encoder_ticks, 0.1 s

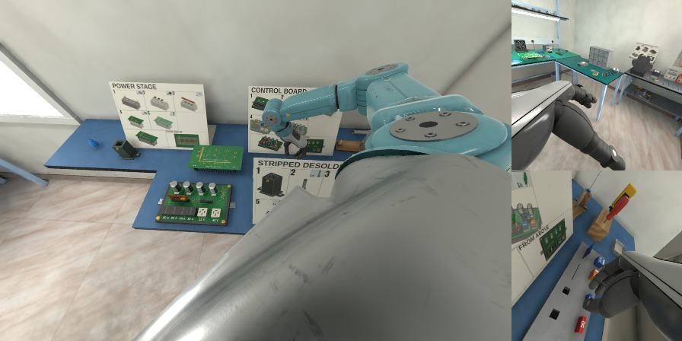R joints 60 68 -88 94 -107 96 -4, 314 -473 892, 4 5 -100, -84 -54 -6, 17, tips 15 30 125, 21 63 125, 4 63 126. L joints 133 37 -134 141 66 -106 -148, 421 297 1185, 76 11 -64, 14 -99 0, 96, tips 15 12 123, 21 -106 124, 4 -106 125. Torso joints 404. Base. Head -44 56. Camera 90 -49 1449, 40 -38 -83, -69 -72 0
2733,2820,1050,3117,834,3145,2008,17,15,30,125,21,63,125,4,63,126,3565,2464,526,3658,2797,841,364,96,15,12,123,21,-106,124,4,-106,125,404,0,0,2048,1551,2686

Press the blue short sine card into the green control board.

2702,2858,1067,3047,910,3119,2049,17,15,30,125,21,63,125,4,63,126,3565,2463,526,3658,2797,841,365,96,15,12,123,21,-106,124,4,-106,125,404,0,0,2048,1552,2686
